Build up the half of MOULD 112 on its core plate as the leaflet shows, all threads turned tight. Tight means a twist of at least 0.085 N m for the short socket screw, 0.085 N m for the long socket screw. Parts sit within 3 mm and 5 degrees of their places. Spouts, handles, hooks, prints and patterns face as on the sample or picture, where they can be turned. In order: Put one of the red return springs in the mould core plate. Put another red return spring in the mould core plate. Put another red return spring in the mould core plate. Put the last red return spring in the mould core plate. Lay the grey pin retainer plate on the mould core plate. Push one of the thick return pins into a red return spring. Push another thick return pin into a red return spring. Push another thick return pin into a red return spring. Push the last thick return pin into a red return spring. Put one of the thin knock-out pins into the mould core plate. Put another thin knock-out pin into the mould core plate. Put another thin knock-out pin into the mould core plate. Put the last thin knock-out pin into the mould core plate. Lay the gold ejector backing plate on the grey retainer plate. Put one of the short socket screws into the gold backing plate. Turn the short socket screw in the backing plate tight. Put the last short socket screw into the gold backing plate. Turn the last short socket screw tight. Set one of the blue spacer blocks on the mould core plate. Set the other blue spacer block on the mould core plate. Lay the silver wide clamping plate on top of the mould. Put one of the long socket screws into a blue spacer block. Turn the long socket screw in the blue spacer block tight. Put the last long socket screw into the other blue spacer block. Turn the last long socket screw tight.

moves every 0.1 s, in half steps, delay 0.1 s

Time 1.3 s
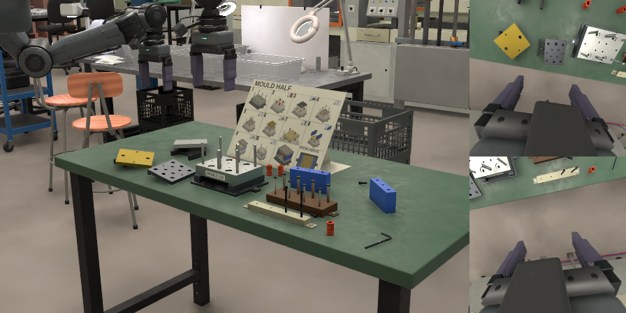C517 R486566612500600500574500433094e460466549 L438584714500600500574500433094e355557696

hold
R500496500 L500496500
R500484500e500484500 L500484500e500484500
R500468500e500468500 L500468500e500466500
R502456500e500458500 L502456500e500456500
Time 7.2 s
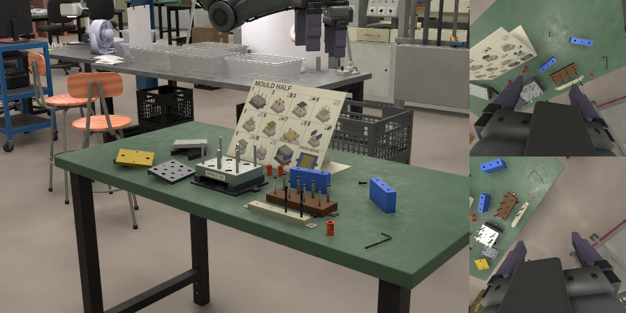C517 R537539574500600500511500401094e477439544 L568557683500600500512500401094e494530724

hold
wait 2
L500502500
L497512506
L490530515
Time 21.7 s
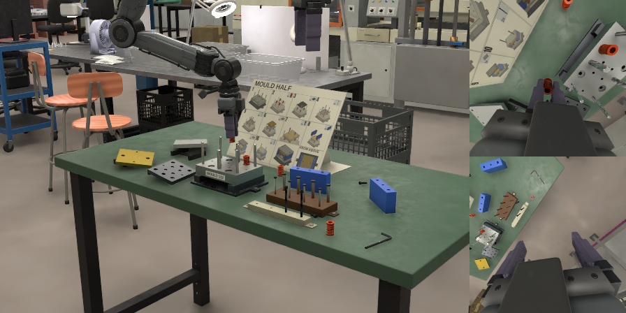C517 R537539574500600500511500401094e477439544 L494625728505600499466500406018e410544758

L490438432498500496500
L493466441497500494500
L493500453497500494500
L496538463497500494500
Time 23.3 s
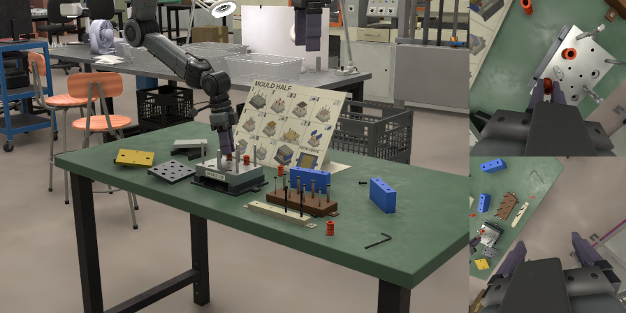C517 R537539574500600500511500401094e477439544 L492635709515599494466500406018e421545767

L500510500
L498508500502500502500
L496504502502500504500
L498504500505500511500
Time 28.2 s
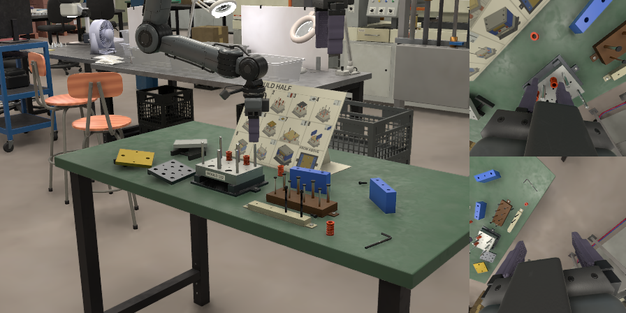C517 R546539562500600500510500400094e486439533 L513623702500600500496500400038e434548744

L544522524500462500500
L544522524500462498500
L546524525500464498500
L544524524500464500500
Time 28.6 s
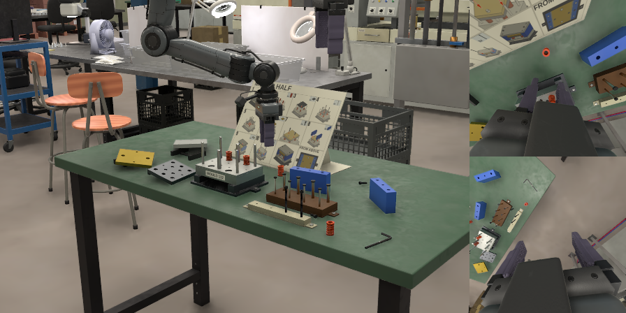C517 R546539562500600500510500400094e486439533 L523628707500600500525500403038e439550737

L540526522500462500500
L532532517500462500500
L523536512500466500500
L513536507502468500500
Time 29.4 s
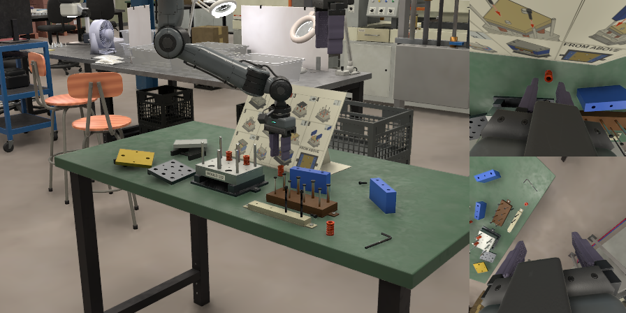C517 R546539562500600500510500400094e486439533 L532641713500600500564500423038e450551728

L500500500500500500500
hold
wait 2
L502510500500500500492
L502524500
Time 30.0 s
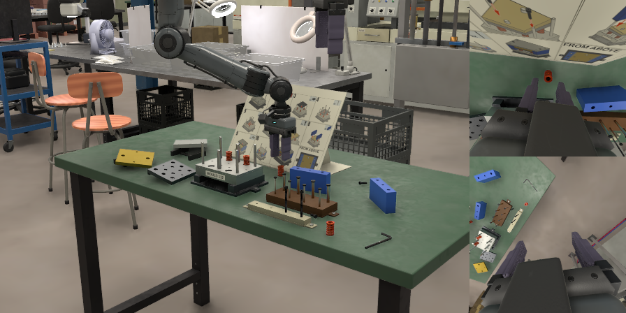C517 R546539562500600500510500400094e486439533 L532641713500600500564500423038e450551728

L502534500
L502538500
L502534500
L502526500
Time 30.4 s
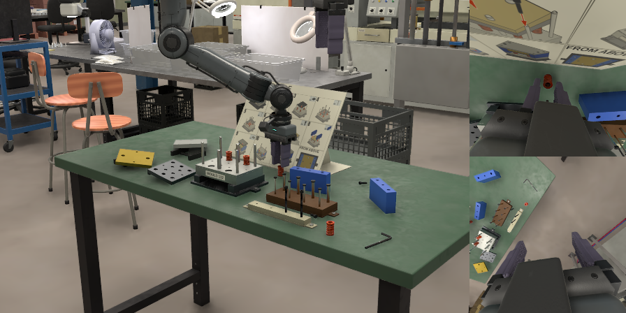C517 R546539562500600500510500400094e486439533 L532648713500600500564500424030e454551726

L500514500
hold
L500500500
L498500500500500500480
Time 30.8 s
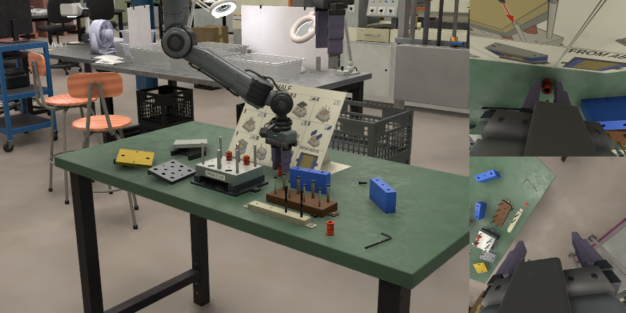C517 R546539562500600500510500400094e486439533 L533651713500600500564500423030e456551725

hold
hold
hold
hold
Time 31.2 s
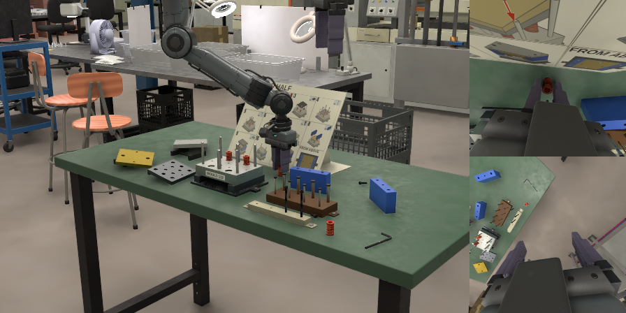C517 R546539562500600500510500400094e486439533 L533651713500600500564500423020e456551725

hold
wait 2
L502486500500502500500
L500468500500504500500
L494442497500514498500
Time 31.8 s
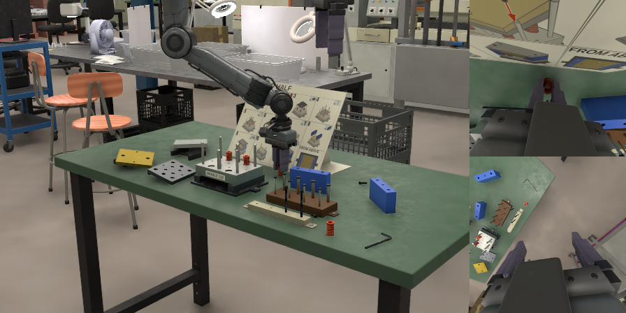C517 R546539562500600500510500400094e486439533 L533650713500600500564500423019e455551726

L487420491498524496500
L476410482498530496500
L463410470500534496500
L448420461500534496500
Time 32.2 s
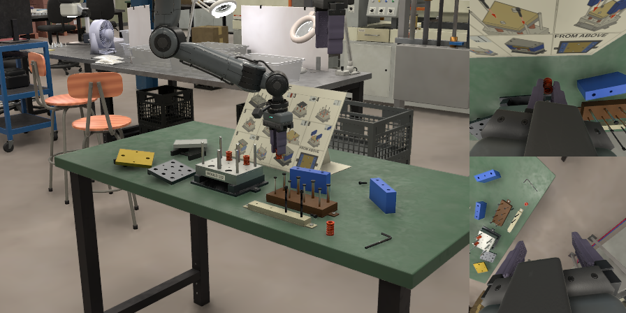C517 R546539562500600500510500400094e486439533 L530634711503600499551498414020e445551731

L436432454498534496500
L429442447498532496500
L425450443500532496500
L423460442500532496500
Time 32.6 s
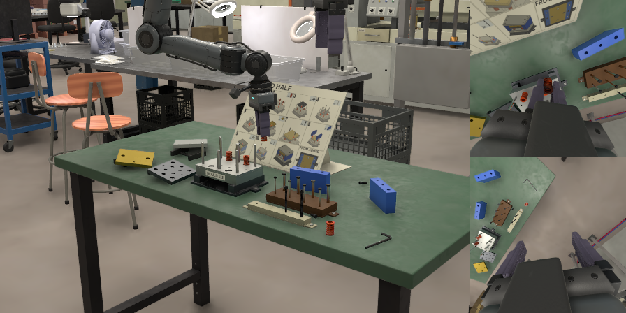C517 R546539562500600500510500400094e486439533 L517618701506600498528496404019e434548743

L425472443501534494500
L431492447501536494500
L442514456501536494500
L453540465501536494500
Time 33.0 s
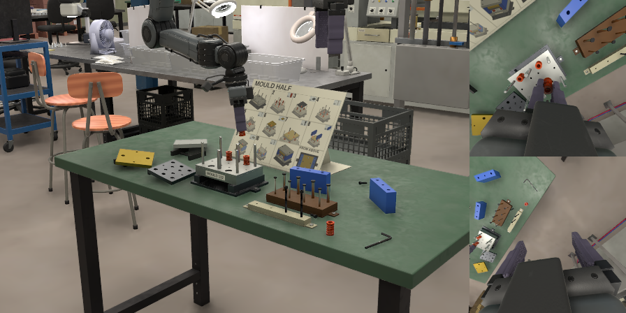C517 R546539562500600500510500400094e486439533 L500612689510599497502497400019e438546759

L464560474503536494500
L478572482503532494500e524504500
L489576489500528496500e519504494
L496560496500518498500e511504491
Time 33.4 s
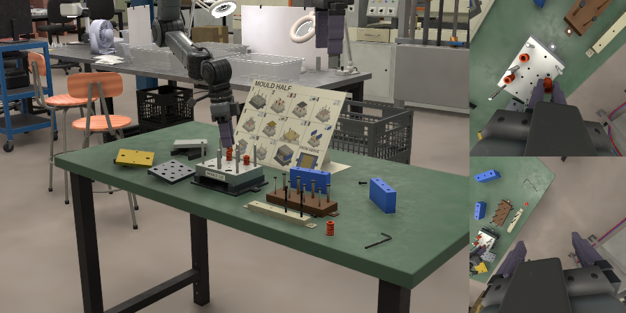C517 R546539562500600500510500400094e486439533 L492624682514599496475499403019e445546762

L498536500500510498500e505504492
L500522500
L500516502
hold
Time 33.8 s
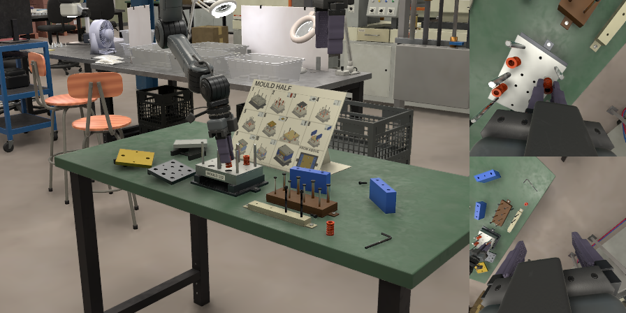C517 R546539562500600500510500400094e486439533 L491634682515599495466500406019e446546760

L500502500
hold
hold
L500506500
L500510500
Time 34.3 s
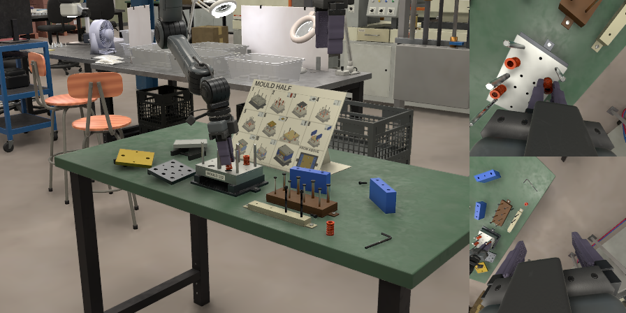C517 R546539562500600500510500400094e486439533 L492635682515599495466500406019e446547760

L498508500502500502500
L496504500502500504500
L498504500503500512500
L502506500506500519500
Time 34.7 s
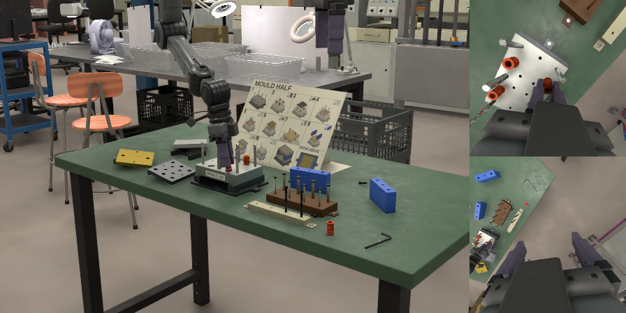C517 R546539562500600500510500400094e486439533 L491637682513599495466500406019e446547758

L504504498506500517500
L504502498505500513500
L502502500503500508500
hold
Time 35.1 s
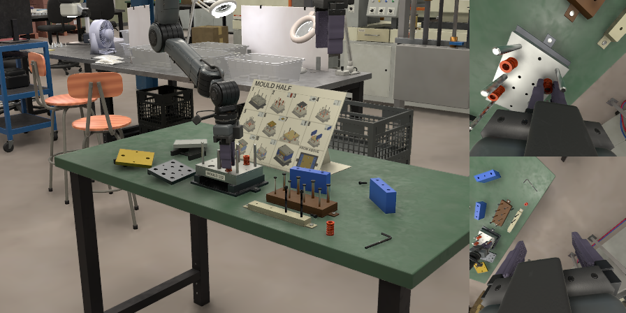C517 R546539562500600500510500400094e486439533 L492637682501600499466500406019e443549751

hold
L500500500500500500510
L500500500500500500507
hold
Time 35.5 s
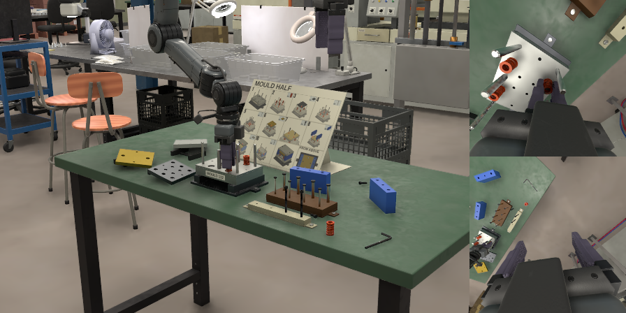C517 R546539562500600500510500400094e486439533 L492638682500600500466500406019e442549750

hold
hold
hold
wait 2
L500488500
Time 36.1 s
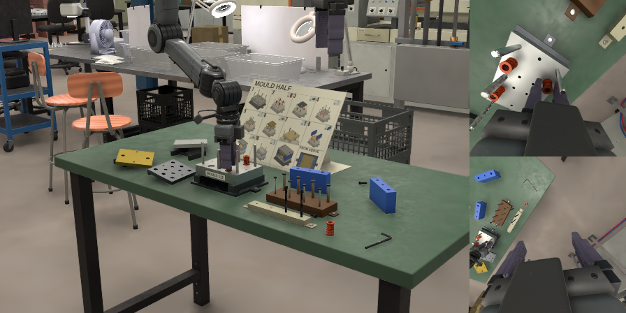C517 R546539562500600500510500400094e486439533 L492638682500600500466500406026e442549750

L500472502
L505454511
L512444523
L528450545
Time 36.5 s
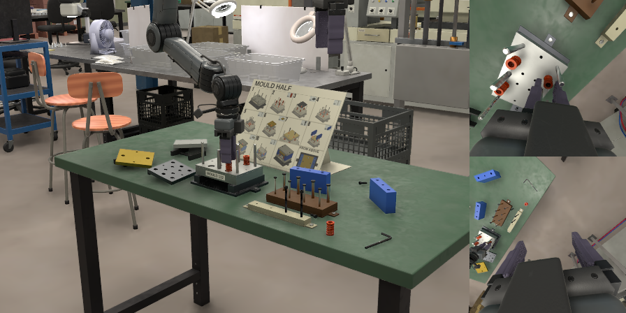C517 R546539562500600500510500400094e486439533 L492632682500600500466500406026e441548751

L540462566
L547472579
L550476583
L552476585
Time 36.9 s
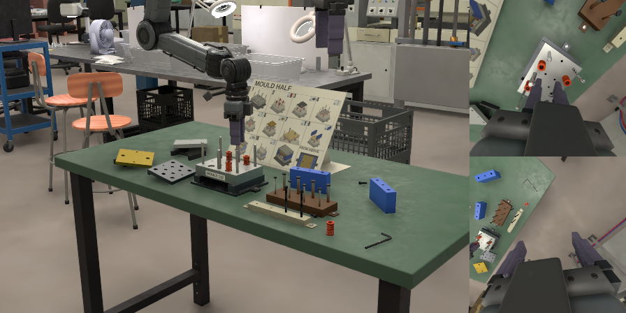C517 R546539562500600500510500400094e486439533 L500622696500600500466500406026e432546752

L552474585
L552474587
L552476585
L543482573
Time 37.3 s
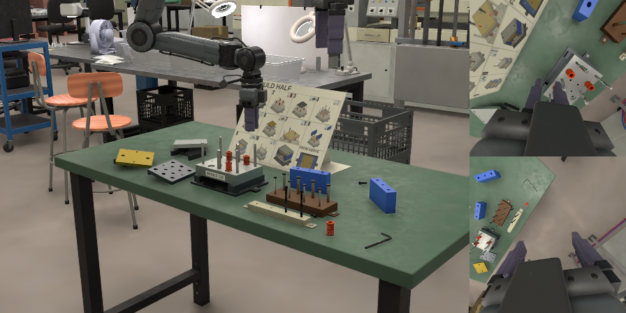C517 R546539562500600500510500400094e486439533 L512617715500600499466499406026e427547741

L533488555
L521502534
L511514515
L504510504
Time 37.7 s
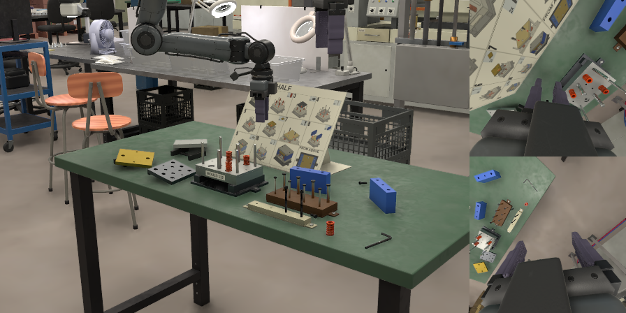C517 R546539562500600500510500400094e486439533 L519615727500600500466499406026e431548734

hold
L500500500
hold
hold
R502502500
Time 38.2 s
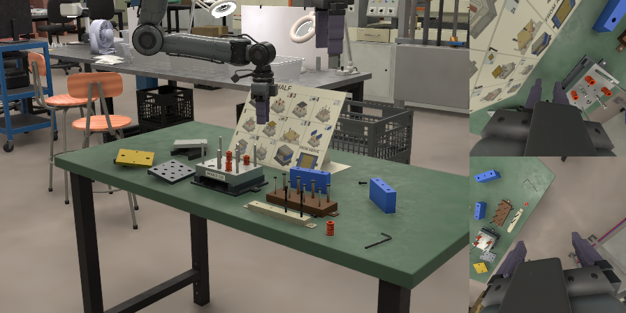C517 R546539562500600500510500400094e486439533 L519616728500600500466500406026e431548735

R506506503502498498500
R510510505503494494500
R513516507503492492500e497524492
R519520512505492490500e497534490
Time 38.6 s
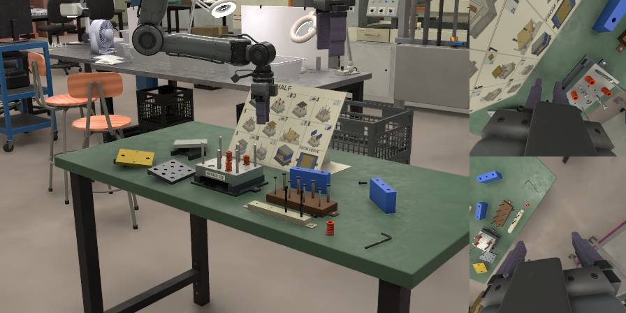C517 R547540562502600501512501401094e486441532 L519616728500600500466500406026e431548735

R525524514505490486500e493542487
R529528517506488484500e493546487
R534532519506486482500e493552487
R538534520506486480500e493560489
